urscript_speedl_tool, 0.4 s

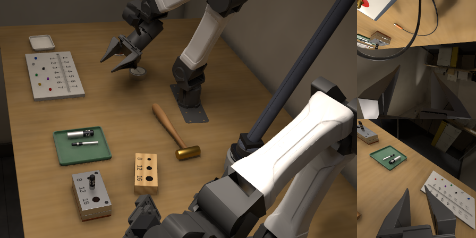R -113 660 1126, -62 55 -57, -79 -42 45, 38. L -20 644 469, -77 52 38, -42 3 -91, 75. Camera 770, 7 59 81, 99 -12 0

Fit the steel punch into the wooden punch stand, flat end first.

speedl(in_tool([0.079, -0.009, 0.059, 0.42, -0.05, -1.06]), a=5) # right
rq_move(126) # right
speedl(in_tool([0.000, 0.000, 0.000, 0.00, 0.00, 0.00]), a=5) # left
rq_move(0) # left
